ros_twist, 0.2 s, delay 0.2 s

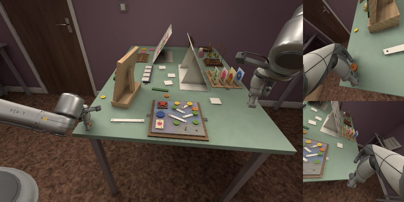R 604 -116 242, 0 0 -100, 98 -18 0, 24, tips 15 23 122, 17 79 124, 6 47 80, -11 43 71. L 470 510 5, -1 0 -100, -71 -70 1, 22, tips 15 -24 122, 17 -78 124, 6 -47 80, -11 -44 71. Base. Head 23 37. Camera 135 36 526, 73 31 -61, 39 -92 0

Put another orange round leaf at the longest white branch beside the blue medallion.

right_twist: {linear: {x: -0.001, y: -0.002, z: 0.000}, angular: {x: 0.00, y: 0.00, z: 0.00}}
right_gripper: {position: 0.024}
right_thumb: {thumb_x: 0.000, thumb_y: 0.000, thumb_z: 0.000}
right_index: {index_x: 0.000, index_y: 0.000, index_z: 0.000}
right_middle: {middle_x: 0.000, middle_y: 0.000, middle_z: 0.000}
right_ring: {ring_x: 0.000, ring_y: 0.000, ring_z: 0.000}
left_twist: {linear: {x: 0.001, y: 0.001, z: -0.002}, angular: {x: 0.00, y: 0.00, z: 0.00}}
left_gripper: {position: 0.022}
left_thumb: {thumb_x: 0.000, thumb_y: 0.000, thumb_z: 0.000}
left_index: {index_x: 0.000, index_y: 0.000, index_z: 0.000}
left_middle: {middle_x: 0.000, middle_y: 0.000, middle_z: 0.000}
left_ring: {ring_x: 0.000, ring_y: 0.000, ring_z: 0.000}
cmd_vel: {linear: {x: 0.000, y: 0.000}, angular: {z: 0.00}}
head: {pan: 0.00, tilt: 0.00}
